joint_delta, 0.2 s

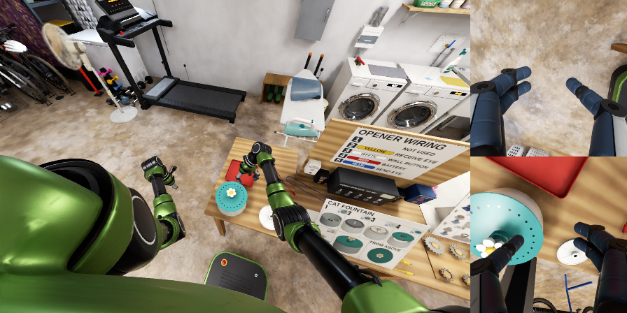R joints -28 34 57 37 -97 89, 546 93 170, -5 -8 -100, 55 -84 4, 69, tips 0 -44 146, 12 43 147, -12 43 147. L joints 47 10 82 14 -106 33, 405 555 99, 13 33 -94, -16 -92 -35, 48, tips 0 33 145, 12 -32 147, -12 -32 147. Torso joints 801. Base. Camera 105 26 979, 57 19 -80, 31 -95 0

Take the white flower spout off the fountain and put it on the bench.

R476480550495543604501t500500500i500500500m500500500 L472476551565511653501t500500500i500500500m500500500 B500500500
